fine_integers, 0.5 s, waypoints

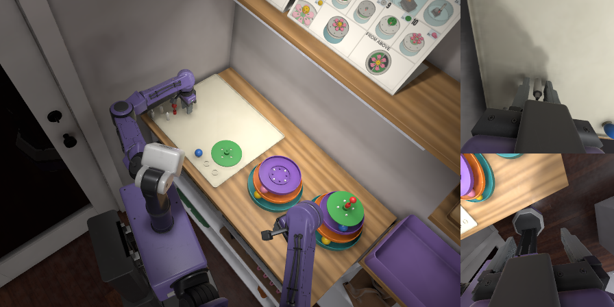R 371 -206 366, 0 0 -100, 0 -100 0, 94. L 376 653 31, 0 0 -100, 26 -97 0, 31. Base. Camera 5 -383 1367, 29 45 -84, 90 -43 8
37051,-20623,36582,-31408,-8,-5,9400,37617,65303,3099,-31132,-4108,-34,3145,0,0,0

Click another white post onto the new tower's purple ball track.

37043,-20636,36581,-31405,-4,-3,9400,37633,65306,3038,-31133,-4111,-54,45,-1,-2,0
